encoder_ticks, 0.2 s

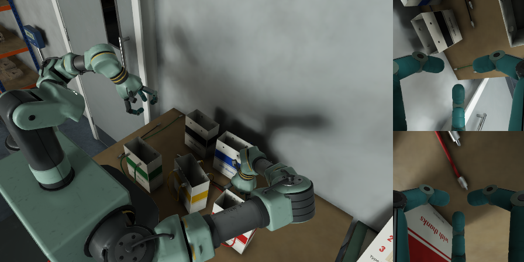R joints 98 33 -126 91 -101 69 -84, 528 -218 925, -1 0 -100, 49 -87 -1, 26, tips 0 -21 132, 18 10 133, -18 10 133. L joints 91 56 -57 132 -128 114 -141, 440 200 1218, 45 -25 -86, -89 -6 -45, 40, tips 0 28 132, 24 -14 132, -24 -14 132. Torso joints 453. Base. Camera -44 -408 1801, 59 44 -68, 64 -76 6
3162,2422,616,3083,894,2828,1089,26,0,-21,132,18,10,133,-18,10,133,3086,2680,1395,3553,597,3348,439,40,0,28,132,24,-14,132,-24,-14,132,453,0,0,2048

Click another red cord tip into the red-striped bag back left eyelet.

3153,2423,619,3080,884,2825,1094,27,0,-21,132,18,11,133,-18,11,133,3086,2680,1394,3553,597,3348,439,41,0,28,132,25,-14,132,-25,-14,132,453,0,0,2048
